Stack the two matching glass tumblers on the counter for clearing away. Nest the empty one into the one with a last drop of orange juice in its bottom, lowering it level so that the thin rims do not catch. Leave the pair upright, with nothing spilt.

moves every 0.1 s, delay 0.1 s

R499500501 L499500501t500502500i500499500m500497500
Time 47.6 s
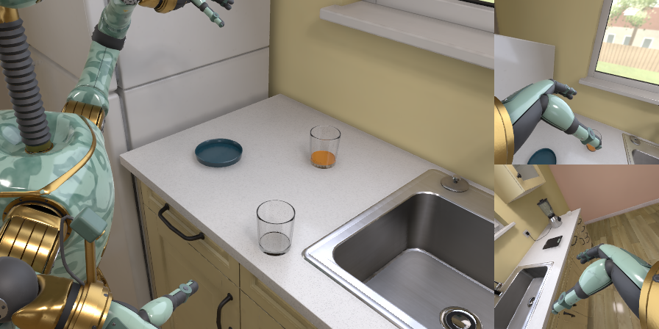C533 R491604335567541561555528421081t513490603i518589604m503590605e421628322 L489573508584553495485514402081t513510603i518411604m503411605e423590521

Lt499510496i501490496m500490498
Lt499511495
hold
hold
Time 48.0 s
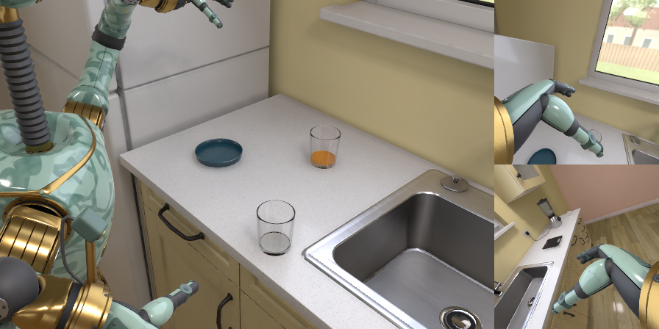C533 R491604335567541561555528421081t513490603i518589604m503590605e421628322 L489573508584553495485514402081t512519600i519404601m503402604e423590521

hold
hold
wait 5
L497500501
hold
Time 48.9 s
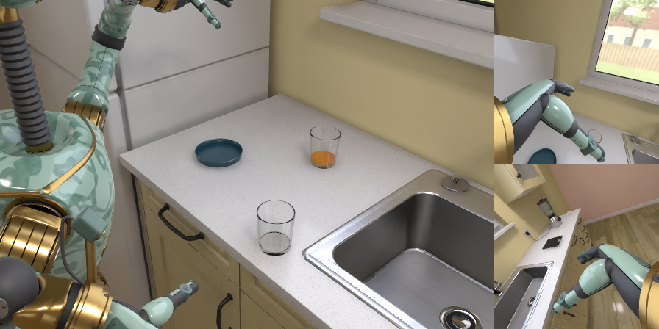C533 R491604335567541561555528421081t513490603i518589604m503590605e421628322 L489573508584553495485514402081t512522598i519403601m503401603e423590521

L497501501
L498501501
hold
L499500501
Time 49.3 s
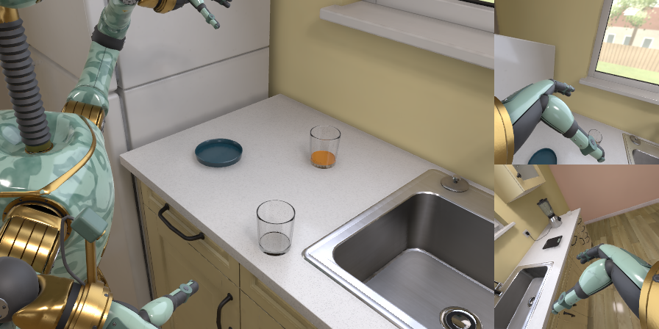C533 R491604335567541561555528421081t513490603i518589604m503590605e421628322 L488573508584553495485514402081t512522598i519403601m503401603e423590521

L499502499
L499506496
L500513490e506502500
L501521483499500501500e509502500
L502529476498500502500
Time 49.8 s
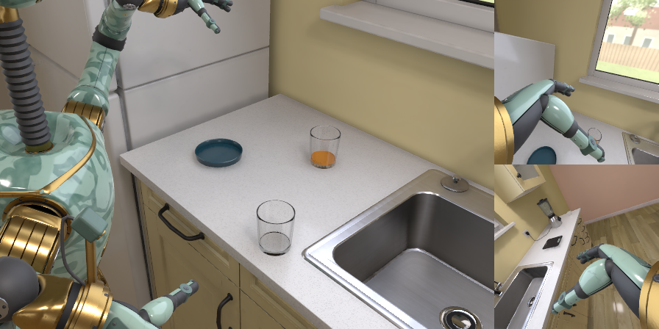C533 R491604335567541561555528421081t513490603i518589604m503590605e421628322 L488576506584553495485514402081t512522598i519403601m503401603e424591522

L503534471498500503500
R498500500 L503537469498499504500
L503539467498499504500
L503539468497500504500
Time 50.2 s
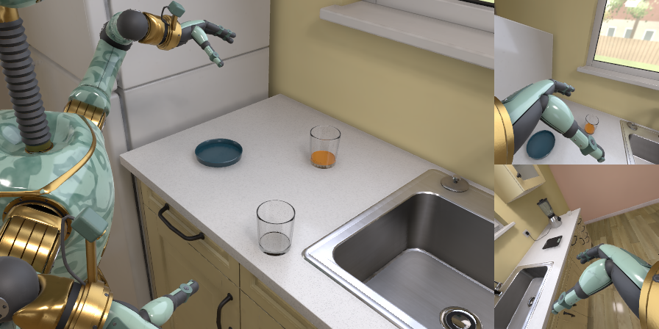C533 R491604335567541561555528421081t513490603i518589604m503590605e421628322 L490590494582556495486512402081t512522598i519403601m503401603e429588519

L503538468497500504500e520481479
L503539468497500505500e519477472
L502539468497500505500e521477466
L503539468497499504500e525480461
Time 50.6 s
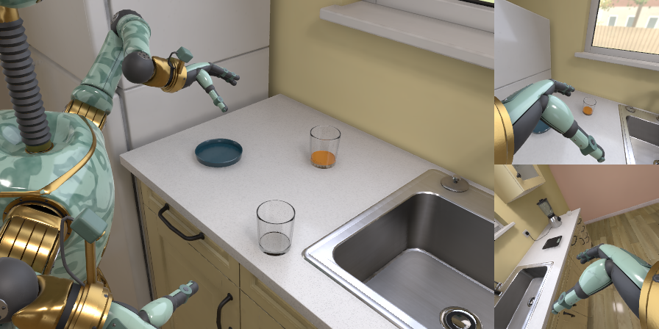C533 R491604335567541561555528421081t513490603i518589604m503590605e421628322 L492608479579561494486508401081t512522598i519403601m503401603e438580510

L504539469497499504500e526485457
L506539471497499504500e529496458
L507540472497500504500e533507460
L509541474497500503500
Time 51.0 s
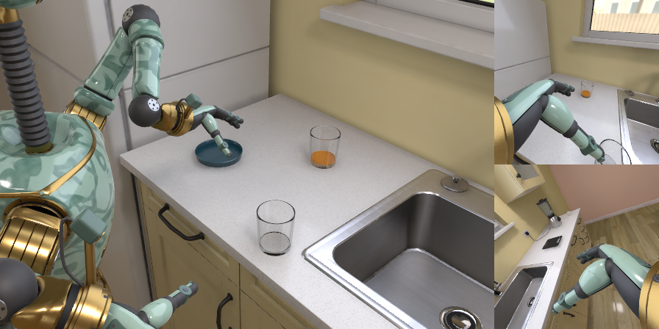C533 R491604335568541561555528421081t513490603i518589604m503590605e421628322 L494625465575565493488504401081t512522598i519403601m503401603e450574491

L511541476497500503500
L512538481
L513533487499500501500
L511524493
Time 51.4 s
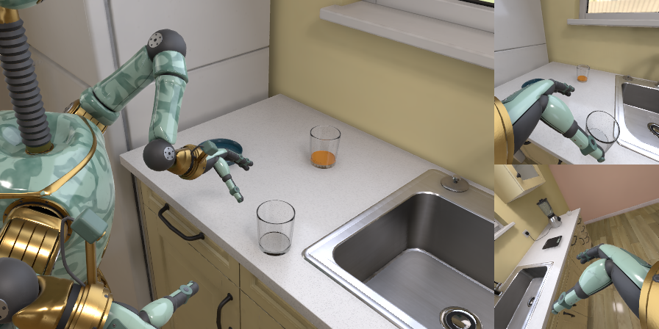C533 R491604335568541561555528421081t513490603i518589604m503590605e421628322 L500643454573568492488501401081t512522598i519403601m503401603e463582476

L508515498
L504507501
hold
L499500501
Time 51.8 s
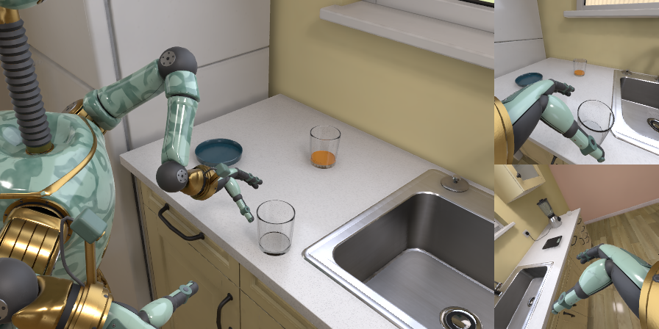C533 R491604335567541561555528421081t513490603i518589604m503590605e421628322 L504651452572569491488500401081t512522598i519403601m503401603e467587472

hold
hold
L499501503
L500503505
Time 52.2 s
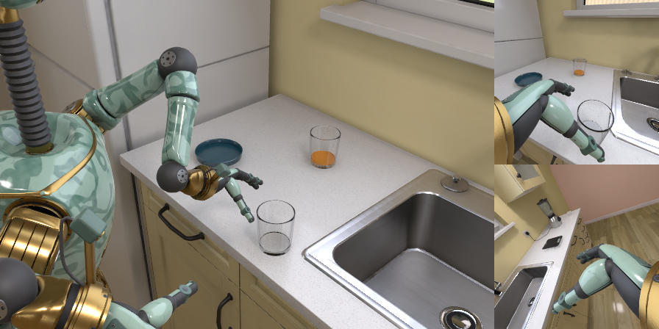C533 R491604335567541561555528421081t513490603i518589604m503590605e421628322 L504651452572568491488500401081t512522598i519403601m503401603e467588472

L504508505
L509514504
L513518501
L516519499
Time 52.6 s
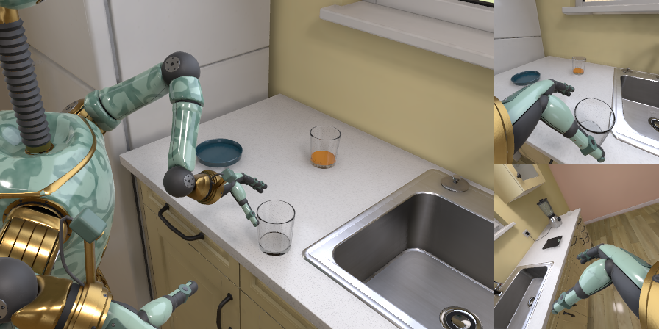C533 R491604335567541561555528421081t513490603i518589604m503590605e421628322 L507655453572568491488500401081t512522598i519403601m503401603e468590472

L515518499500501500500
L513514500
L509510500
L505507500500500500500
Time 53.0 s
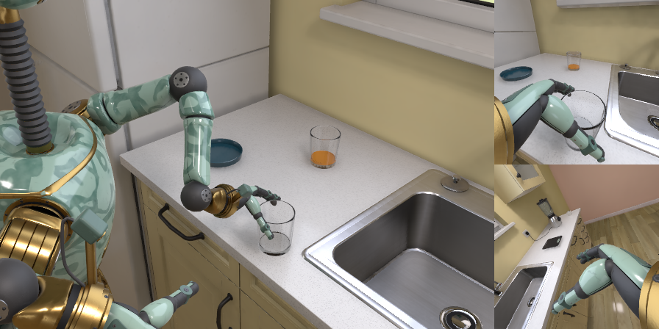C533 R491604335567541561555528421081t513490603i518589604m503590605e421628322 L514663452572569491487500401081t512522598i519403601m503401603e471596470

L502503501
L500501501i500498499
Li500497498
Li500495497
Lt500496502m500504501
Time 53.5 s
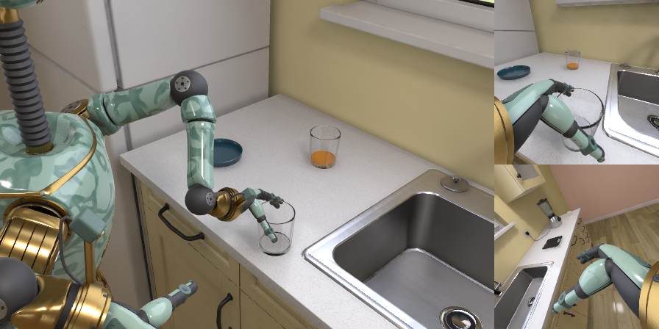C533 R491604335567541561555528421081t513490603i518589604m503590605e421628322 L515664452572569491487500401081t512522598i519401600m503401603e472598470

Lt501484506i499510504m500515502
Lt501485506m500514502
Lt501487504
Lt500492503m500505500
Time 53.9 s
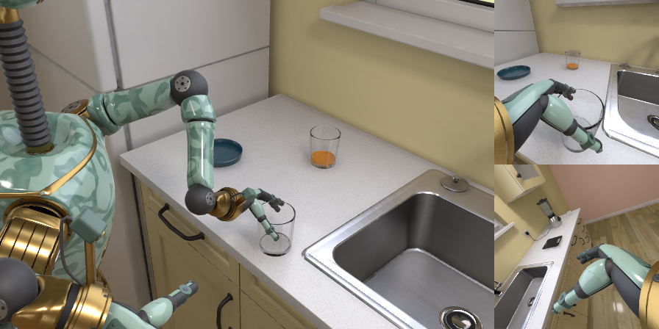C533 R491604335567541561555528421081t513490603i518589604m503590605e421628322 L515664452572569491487500401081t512514602i519407603m503414605e472598470

Lm500505500
Lm500505500
Lt501497501m500505500
R499499502 Lm500505500
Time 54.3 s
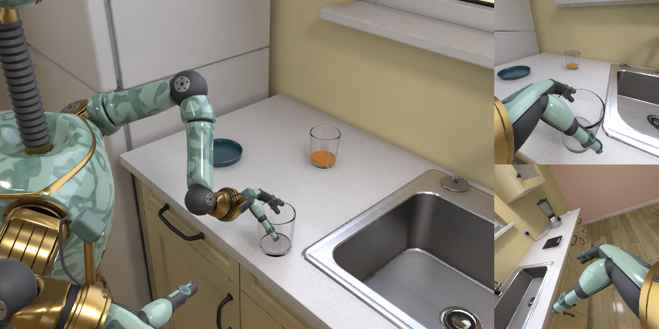C533 R491604335567541561555528421081t513490603i518589604m503590605e421628322 L515664452572569491487500401081t512514602i519407603m503419605e472598470

Lt500490503i499507503m500501500
Lt500478506i499512504m500503500
Lt500467505i499518504m500507500
Lt500467504i499520504m500509499
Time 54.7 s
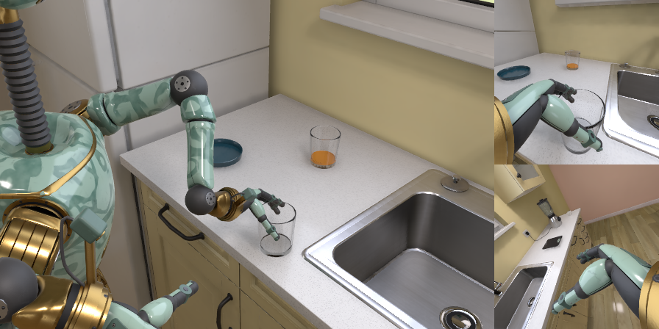C533 R491604335567541561555528421081t513490603i518589604m503590605e421628322 L515664452572569491487500401081t513512603i519409604m503420605e472598470

L499498502t500469504
L499493502t499474503m500512499
L499483501
L498472500
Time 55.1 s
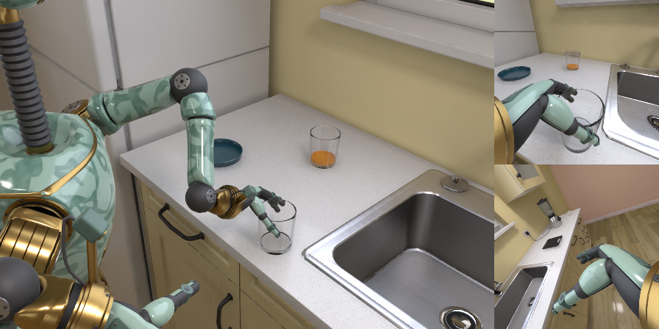C533 R492604335567541561555528421081t513490603i518589604m503590605e421628322 L516662452572569491487500401078t511507604i519412604m503420605e471597470

L499462504
L502454510t503475503
L507455520
L512462532
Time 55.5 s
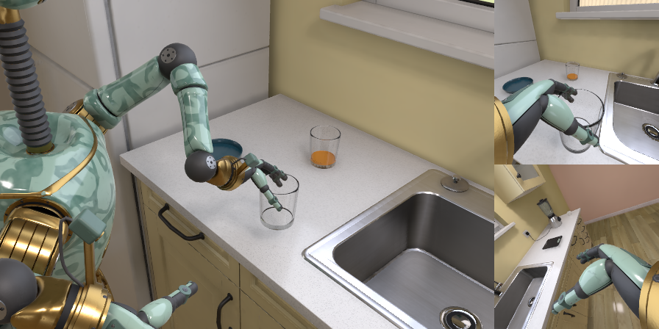C533 R491604335568541561555528421081t513490603i518589604m503590605e421628322 L517645455572569491487500401078t511507604i519412604m503420605e466587475

L516472542501499499500
L518481546
L519489548e492506530
L519495549500499499500
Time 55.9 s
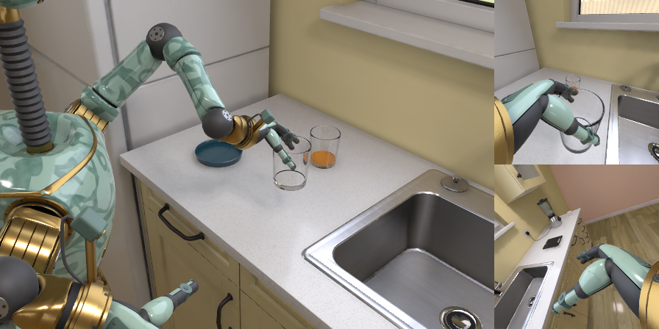C533 R491603335567541561555528421081t513490603i518589604m503590605e421628322 L525634472572569491488500401078t512506604i519412604m503420605e459582489

L519499550501499499500
L519500550501499499500
L519500550
L519500550501499499500
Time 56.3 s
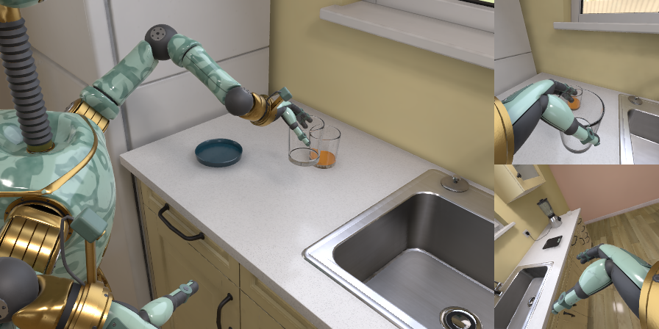C533 R491604335567541561555528421081t513490603i518589604m503590605e421628322 L534633494572568492489501401078t512506604i519412604m503420605e455586501

L520499550
L520500549501499499500
L519500549t500476503i498517504m501513500
L518500548501499499500
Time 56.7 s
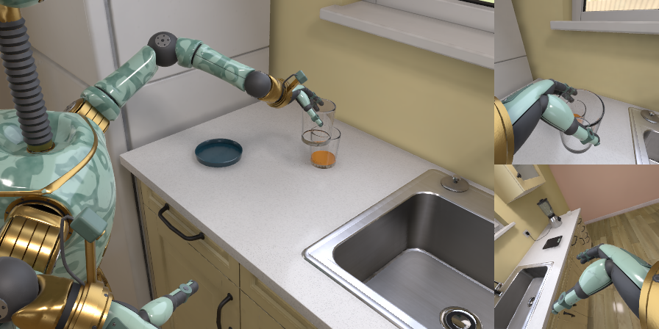C533 R491604335567541561555528421081t513490603i518589604m503590605e421628322 L544633515573568493489501401078t512506604i519412604m503420605e455591506

L516502543
L514504536m501511499
L509505524
L504507512
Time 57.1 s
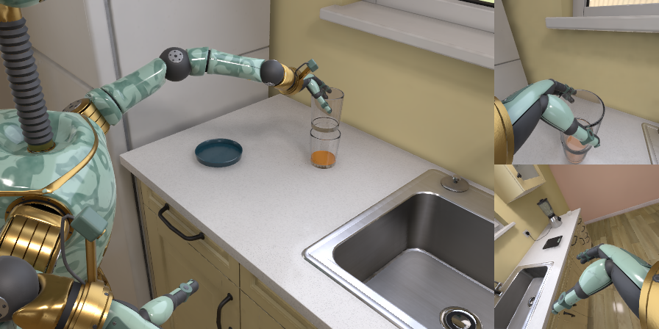C533 R491603335567541561555528421081t513490603i518589604m503590605e421628322 L551634533573568494490502401080t511508604i518409604m503421606e460599505

L500505503
L498502499
hold
hold
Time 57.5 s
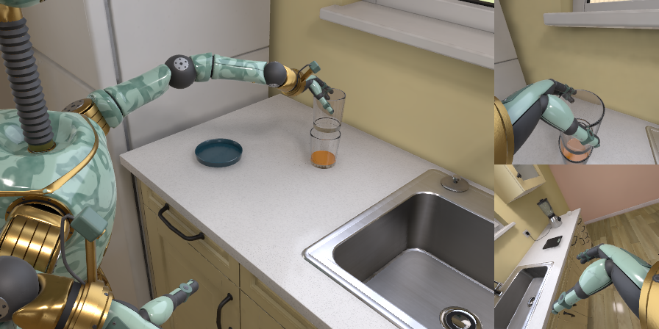C533 R491603335567541561555528421081t513490603i518589604m503590605e421628322 L552636536573568494490502401080t511508604i518409604m503421606e462603504

hold
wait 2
L495499498
L495499497
hold
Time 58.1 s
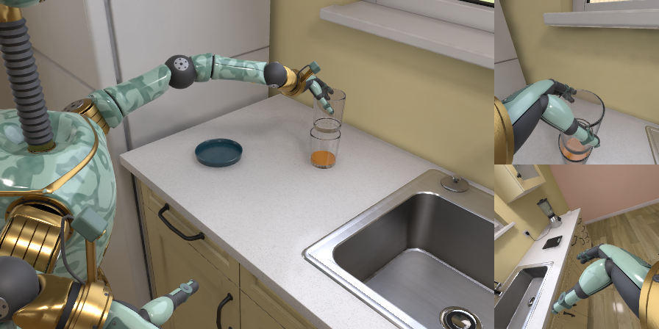C533 R491604335567541561555528421081t513490603i518589604m503590605e421628322 L552636535573568494490502401080t511508604i518409604m503421606e462603504

hold
Lt501476503
L497500499
L497503499501500500500
L497505499502500500500
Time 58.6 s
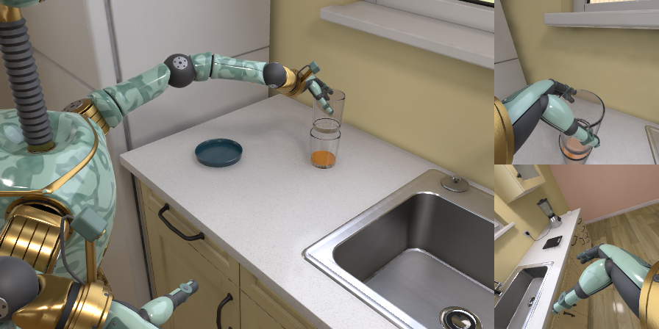C533 R491603335567541561555528421081t513490603i518589604m503590605e421628322 L552636535573568494490502401080t511508604i518410604m503421606e462603504

L496506499502500500500
L496506500502500500500
L496505500
L497504499
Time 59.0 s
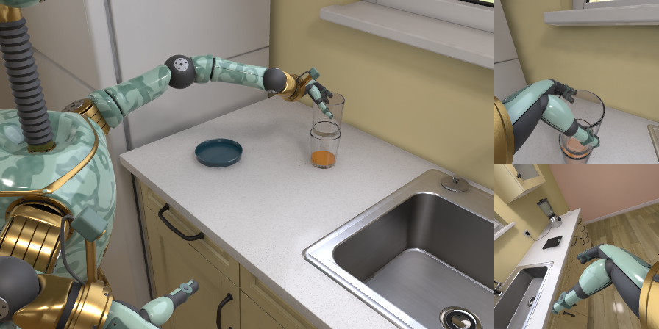C533 R491604335567541561555528421081t513490603i518589604m503590605e421628322 L552639535573568496490505401079t511508604i518410604m503421606e462604504

L497504499
L497504499
hold
hold
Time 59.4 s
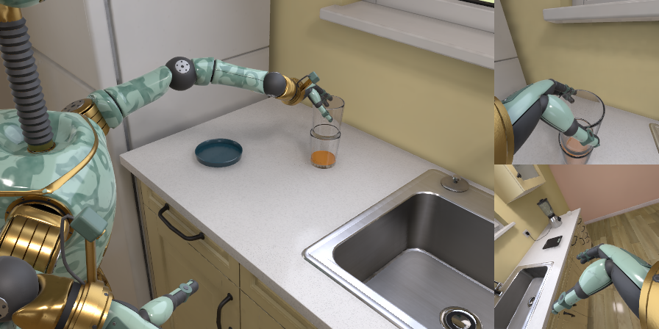C533 R491603335567541561555528421081t513490603i518589604m503590605e421628322 L552641535573568496490505401079t511508604i518410604m503421606e463604504

hold
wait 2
L496499500
hold
hold
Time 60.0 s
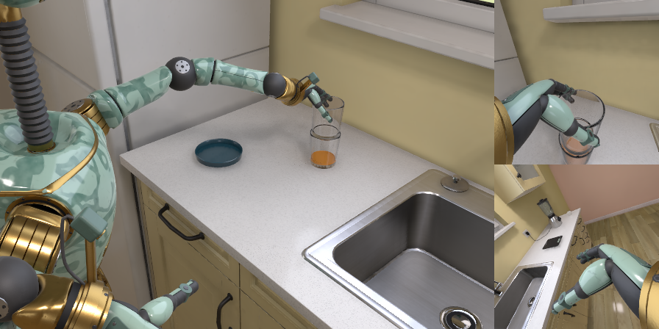C533 R491604335567541561555528421081t513490603i518589604m503590605e421628322 L552642535573568496490505401079t511508604i518410604m503421606e463605504

hold
L497501499
L496504500
L496507500
L497507500
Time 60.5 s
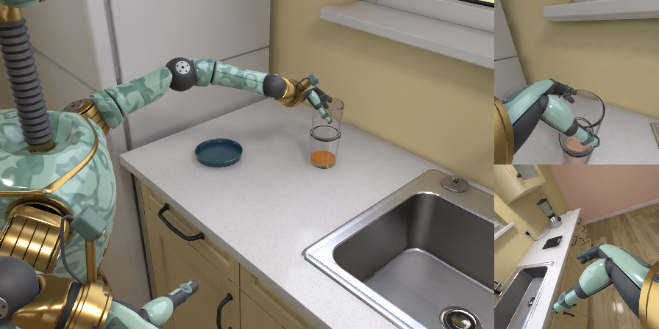C533 R491604335567541561555528421081t513490603i518589604m503590605e421628322 L552643535573568496490505401079t511508604i518410604m503421606e463605504

L497505499
L496504499
hold
L497501499
